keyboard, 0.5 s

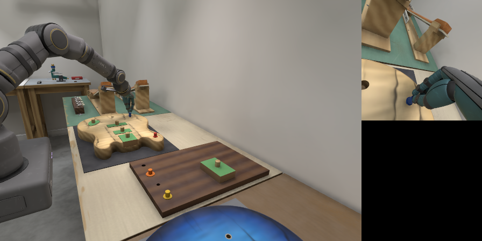R -257 286 1013, 1 100 5, 29 -5 95, 0, tips 13 34 105, 20 43 106, 6 44 106. Base. Camera 368, 1 32 95, 100 -2 0

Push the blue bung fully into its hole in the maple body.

> a1 f22 s1 thumb 1 11 -4 index -1 -5 -3 middle -1 -4 -3
